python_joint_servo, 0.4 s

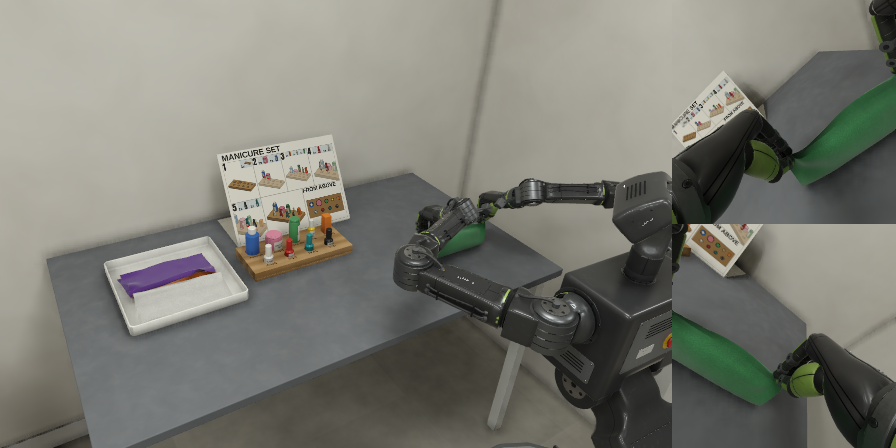R joints 100 37 -99 97 50 -60 69, 618 -128 96, 25 2 -97, 97 7 25, 0, tips 14 43 124, 22 48 125, 4 51 126, -13 47 122, -27 49 109. L joints 91 31 -87 97 43 -70 68, 613 80 97, 27 -2 -96, -96 8 -27, 0, tips 15 -33 124, 17 -48 125, 4 -45 125, -13 -47 122, -28 -49 110. Torso joints 276. Base. Camera -488 1033 967, 75 -42 -51, -46 -89 5
right.servo_j([1.745, 0.653, -1.726, 1.700, 0.878, -1.054, 1.212])
right.gripper.move(0.000)
right.move_thumb(0.014, 0.043, 0.124)
right.move_index(0.022, 0.048, 0.125)
right.move_middle(0.004, 0.051, 0.126)
right.move_ring(-0.013, 0.047, 0.122)
right.move_little(-0.027, 0.049, 0.109)
left.servo_j([1.585, 0.539, -1.510, 1.690, 0.755, -1.228, 1.194])
left.gripper.move(0.000)
left.move_thumb(0.015, -0.033, 0.124)
left.move_index(0.017, -0.048, 0.125)
left.move_middle(0.004, -0.045, 0.125)
left.move_ring(-0.013, -0.047, 0.122)
left.move_little(-0.028, -0.049, 0.110)
torso.move(0.276)
base.move(0.000, 0.000, 0.000)

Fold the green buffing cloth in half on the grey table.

right.servo_j([1.670, 0.711, -1.746, 1.859, 0.681, -1.083, 1.369])
right.move_thumb(0.017, 0.062, 0.116)
right.move_index(0.020, 0.037, 0.120)
right.move_middle(0.005, 0.044, 0.122)
right.move_ring(-0.013, 0.048, 0.122)
right.move_little(-0.027, 0.050, 0.109)
left.servo_j([1.520, 0.591, -1.564, 1.844, 0.593, -1.240, 1.341])
left.move_thumb(0.017, -0.050, 0.118)
left.move_index(0.019, -0.036, 0.120)
left.move_middle(0.005, -0.042, 0.122)
torso.move(0.275)
